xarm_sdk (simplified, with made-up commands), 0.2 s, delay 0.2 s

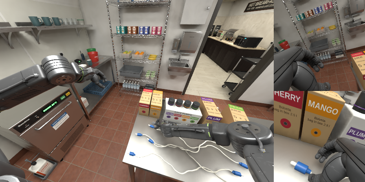R 562 -21 45, 8 38 -92, 98 -22 0, 33, tips 13 17 104, 20 62 105, 5 62 105, -8 34 55, -18 33 50. L 481 288 429, 31 -31 -90, -92 -33 -21, 32, tips 13 -17 104, 20 -62 105, 5 -62 105, -8 -34 55, -18 -33 50. Base. Camera 138 23 683, 77 20 -60, 25 -97 0
right.set_servo_cartesian([562.4, -21.2, 44.5, -179.8, -23.2, 77.4])
right.set_gripper_position(347)
right.move_thumb(12.6, 16.5, 104.2)
right.move_index(19.6, 62.1, 105.1)
right.move_middle(5.3, 62.1, 105.5)
right.move_ring(-8.4, 33.7, 55.4)
right.move_little(-18.2, 32.6, 50.4)
left.set_servo_cartesian([480.8, 288.0, 429.0, -167.0, -22.8, -75.4])
left.set_gripper_position(338)
left.move_thumb(12.8, -17.0, 104.1)
left.move_index(19.6, -61.5, 105.1)
left.move_middle(5.3, -61.6, 104.9)
left.move_ring(-8.3, -33.6, 55.5)
left.move_little(-17.8, -32.9, 50.2)
base.move(0.0, 0.0, 0.0)

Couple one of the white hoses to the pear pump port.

right.set_servo_cartesian([565.8, -2.8, 19.7, -179.9, -23.2, 77.4])
right.set_gripper_position(351)
right.move_thumb(12.9, 16.2, 104.2)
right.move_index(19.6, 62.2, 105.2)
right.move_middle(5.3, 61.9, 105.7)
right.move_ring(-8.4, 33.7, 55.7)
right.move_little(-18.0, 32.6, 50.6)
left.set_servo_cartesian([481.0, 288.1, 428.9, -167.1, -22.7, -75.4])
left.set_gripper_position(339)
left.move_thumb(12.9, -17.1, 104.3)
left.move_index(20.1, -61.6, 105.2)
left.move_middle(5.3, -61.4, 105.0)
left.move_ring(-8.4, -33.1, 55.5)
left.move_little(-17.2, -32.9, 50.2)
base.move(-0.2, -0.1, 0.0)
